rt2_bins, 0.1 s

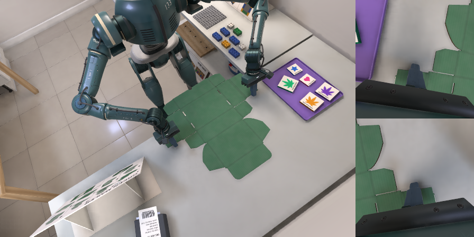R 516 -209 815, 38 9 -92, 0 -100 -10, 0. L 509 271 816, 37 -10 -92, 0 -99 10, 0. Base. Camera 875 -247 1765, -44 11 -89, 51 85 -14

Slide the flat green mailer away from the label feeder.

0 129 128 129 130 128 128 254 127 128 130 130 129 128 162 128 128 128
